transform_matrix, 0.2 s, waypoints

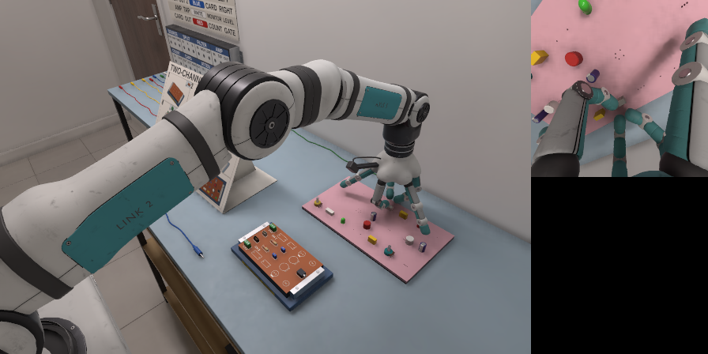R 788 -6 827, 0 -3 -100, 100 -1 0, 17, tips 0 -17 133, 113 -36 129, 10 13 133, -9 14 133, -113 -36 129. Base. Camera 195 -317 1403, 47 64 -61, 77 -63 -7
matrix: 0.013 1.000 0.002 0.788 1.000 -0.013 -0.028 -0.006 -0.028 0.002 -1.000 0.827; gripper: 0.017; thumb: 0.000 -0.017 0.133; index: 0.113 -0.036 0.129; middle: 0.010 0.013 0.133; ring: -0.009 0.014 0.133; little: -0.113 -0.036 0.129
base: 0.000 0.000 0.000

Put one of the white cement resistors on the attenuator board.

matrix: 0.013 1.000 0.002 0.788 1.000 -0.013 -0.028 -0.005 -0.028 0.002 -1.000 0.818; ring: -0.009 0.013 0.134
